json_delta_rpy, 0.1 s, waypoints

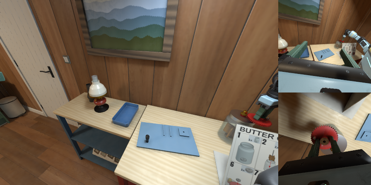R 342 -738 1071, 0 0 -100, 4 100 0, 34. L 368 201 1364, 45 -88 -14, -89 -46 2, 110. Base. Camera 123 -24 1451, 83 -23 -51, -27 -96 0

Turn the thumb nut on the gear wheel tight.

{"right": {"position": {"x": -0.3, "y": -0.3, "z": 18.3}, "rotation": {"roll": 0.3, "pitch": -0.1, "yaw": 9.3}, "grip": 0.32}, "left": {"position": {"x": -0.2, "y": 0.0, "z": -0.1}, "rotation": {"roll": -0.1, "pitch": 0.4, "yaw": 0.0}}, "base": {"forward": 0.2, "left": 0.0, "turn_left": 0.0}}
